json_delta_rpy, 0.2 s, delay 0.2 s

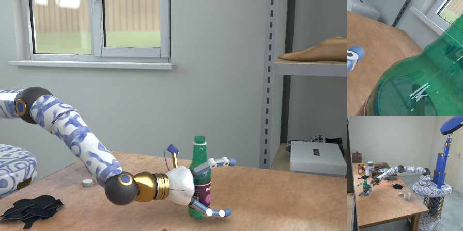R 844 45 829, 70 70 -11, 71 -70 7, 122, tips 0 -69 146, 60 35 147, -60 34 147. Camera 1057 -810 1174, -36 91 -20, 93 37 0

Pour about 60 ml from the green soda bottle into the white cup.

{"arm": {"grip": 0.55, "thumb": {"thumb_x": 0.0, "thumb_y": 7.3, "thumb_z": 5.2}, "index": {"index_x": -7.4, "index_y": -3.8, "index_z": 3.0}, "middle": {"middle_x": 7.4, "middle_y": -3.8, "middle_z": 3.0}}}
